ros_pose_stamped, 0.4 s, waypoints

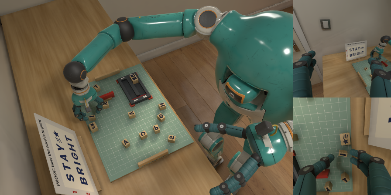R 565 -371 61, -1 0 -100, 96 -29 -1, 38, tips 0 -28 145, 12 27 146, -12 27 147. L 519 135 382, 77 -54 -35, -58 -82 0, 126, tips 0 75 145, 12 -74 147, -12 -74 147. Base. Camera 759 251 904, -38 -49 -78, -75 66 -5
right_pose: {position: {x: 0.5653, y: -0.3706, z: 0.0607}, orientation: {x: -0.803, y: -0.596, z: 0.004, w: 0.002}}
right_gripper: {position: 0.0378}
right_thumb: {thumb_x: 0.0000, thumb_y: -0.0281, thumb_z: 0.1454}
right_index: {index_x: 0.0115, index_y: 0.0266, index_z: 0.1463}
right_middle: {middle_x: -0.0115, middle_y: 0.0271, middle_z: 0.1469}
left_pose: {position: {x: 0.5194, y: 0.1355, z: 0.3821}, orientation: {x: 0.782, y: -0.248, z: 0.545, w: 0.172}}
left_gripper: {position: 0.1261}
left_thumb: {thumb_x: 0.0000, thumb_y: 0.0752, thumb_z: 0.1454}
left_index: {index_x: 0.0115, index_y: -0.0741, index_z: 0.1465}
left_middle: {middle_x: -0.0115, middle_y: -0.0741, middle_z: 0.1465}
base: {forward: 0.0000, left: 0.0000, turn_left: 0.000}

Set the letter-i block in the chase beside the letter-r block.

right_pose: {position: {x: 0.5676, y: -0.3707, z: 0.0584}, orientation: {x: -0.804, y: -0.594, z: 0.000, w: 0.000}}
right_gripper: {position: 0.0381}
right_thumb: {thumb_x: 0.0000, thumb_y: -0.0289, thumb_z: 0.1453}
right_index: {index_x: 0.0115, index_y: 0.0269, index_z: 0.1464}
right_middle: {middle_x: -0.0115, middle_y: 0.0272, middle_z: 0.1469}
left_pose: {position: {x: 0.5192, y: 0.1354, z: 0.3823}, orientation: {x: 0.782, y: -0.248, z: 0.545, w: 0.173}}
